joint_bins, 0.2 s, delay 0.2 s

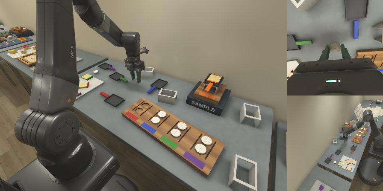R joints -18 40 89 0 51 25, 548 92 74, 1 0 -100, -11 -99 0, 37. Torso joints 500. Base. Camera 26 -385 512, 60 50 -62, 60 -80 -5

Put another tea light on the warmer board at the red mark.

142 118 146 128 119 114 79 128 128 128 128
